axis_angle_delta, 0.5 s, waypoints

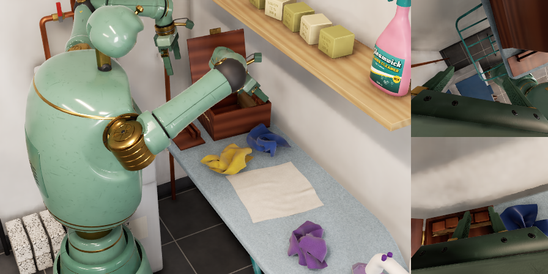R 622 45 996, 67 -3 -75, -3 -100 1, 40. L 418 310 1031, 14 -10 -98, -57 -82 0, 110. Base. Camera -237 -1411 2016, 33 74 -58, 91 -42 -1

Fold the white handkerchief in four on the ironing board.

right position: -0.8 -0.6 2.5; rotation: -0.02 0.07 -1.00 0.5; gripper: 5.0
left position: 0.0 0.0 0.0
base: 0.0 0.0 0.0
